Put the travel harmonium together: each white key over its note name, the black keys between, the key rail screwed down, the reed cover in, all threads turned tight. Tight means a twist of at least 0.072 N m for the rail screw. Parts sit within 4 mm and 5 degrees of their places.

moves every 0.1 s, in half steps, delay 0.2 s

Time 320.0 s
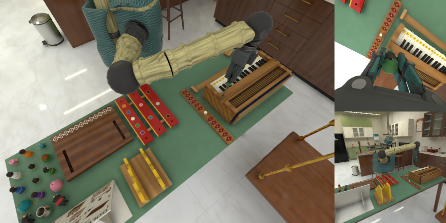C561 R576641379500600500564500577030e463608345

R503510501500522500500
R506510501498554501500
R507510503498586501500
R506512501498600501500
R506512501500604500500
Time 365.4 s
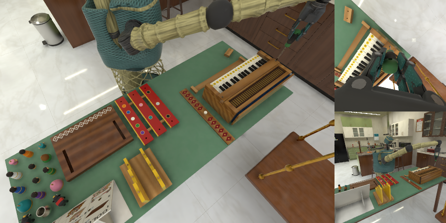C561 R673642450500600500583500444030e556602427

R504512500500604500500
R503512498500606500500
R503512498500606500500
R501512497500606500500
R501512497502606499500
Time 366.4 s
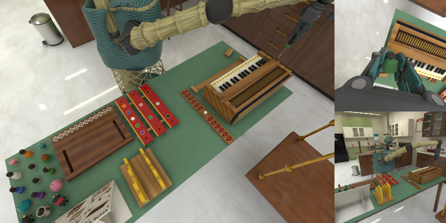C561 R673642448499600500417499445030e555599431

R500512500499606498500e491480508
R498512501499606498500
R498512501497606499500
R499512503497604499500
R501510502497572499500
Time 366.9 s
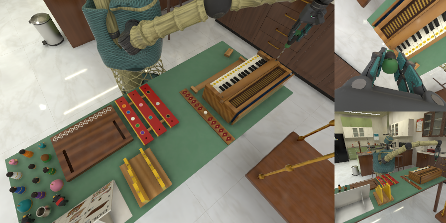C561 R672642448500600501409499540030e553593434

hold
hold
hold
R502500499
R502490499497494499500e501504494
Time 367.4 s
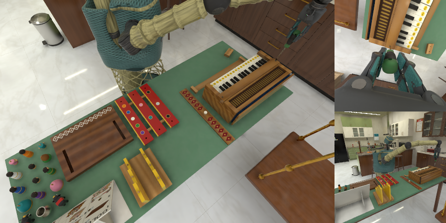C561 R672642448500600501440499580030e552591436

R502488499500458500500e504512483
R502494499500420500500e506516480
R503500498500402500500
R504500500500398500500
R504500500500400500500
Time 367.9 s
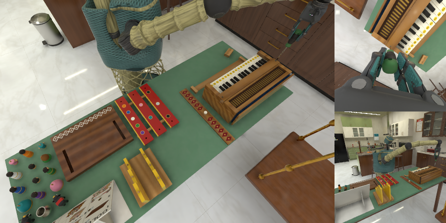C561 R672640448500600500413500549030e553593434

R503498501500400500500
R504500502500398500500
R503500505500398500500
R503500505500400500500e506510499
R502498503500400500500
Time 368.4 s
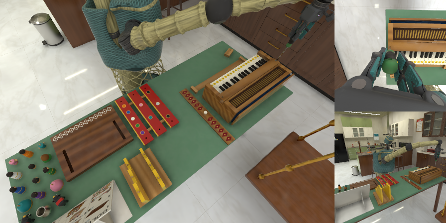C561 R673641448500600500410500456030e555598431

R500500504500398500500
R500500504500400500500
R500500504501404502500
R500498504501406502500e499506503
R499500506502402499500
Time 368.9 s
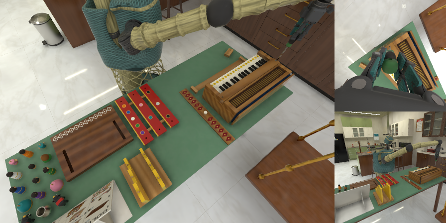C561 R674641449500600500484500401030e556601429

R496498505502396499500
R497498502500394500500
R498500504500394500500
R496502505500394500500e499504491
R494500501500394500500
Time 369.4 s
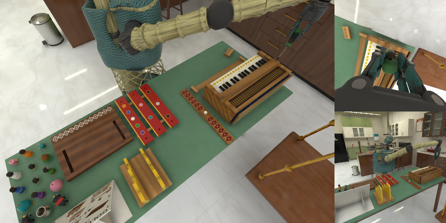C561 R674640450500600500572500431030e557603427

R493498500500394500500
R496498500500396500500
R496498500500398500500
R496500500500398500500
R496500498500402500500
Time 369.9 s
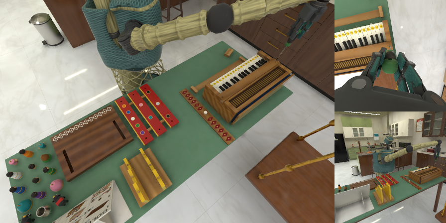C561 R672640450500600500597500524030e557605424

R498500497500434500500
R499498498500474500500
hold
hold
R500510500
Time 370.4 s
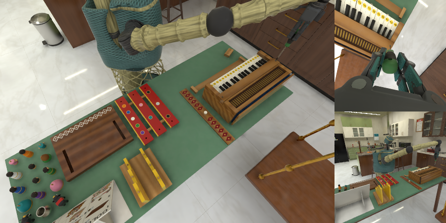C561 R672641450500600500567500574030e557607421

R500520500
R500516500500506500500
R501508502500518500500
R502508503501554502500e499494510
R505508504501588502500e500490514
